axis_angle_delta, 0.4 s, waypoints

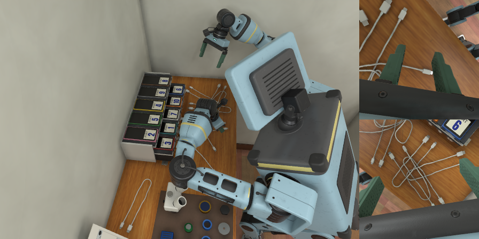R 569 -303 304, 15 40 -90, 94 -34 1, 110. L 406 -71 117, -23 -31 -92, -81 58 1, 40. Base. Camera 181 655 1125, 33 -53 -78, -88 -47 -5

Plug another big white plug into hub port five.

right position: 0.1 0.0 -0.1; rotation: -0.35 0.94 -0.02 0.1
left position: 1.8 -8.8 -4.4; rotation: -0.02 -0.05 -1.00 11.3; gripper: 2.6
base: 0.0 0.0 0.0
